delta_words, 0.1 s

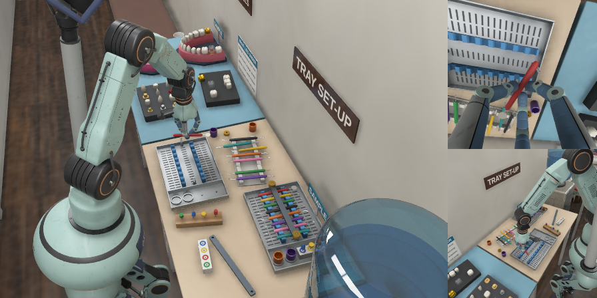R -156 1075 1272, 1 100 2, 7 -2 100, 12, tips 0 -16 147, 11 7 147, -11 7 147. Base. Camera 1168, -1 67 74, 100 2 0

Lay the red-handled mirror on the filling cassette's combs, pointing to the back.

R left 12 down 7 away 6 ccw 9 tipleft 1 close 12t500507497i497496498m504495497 B500500500
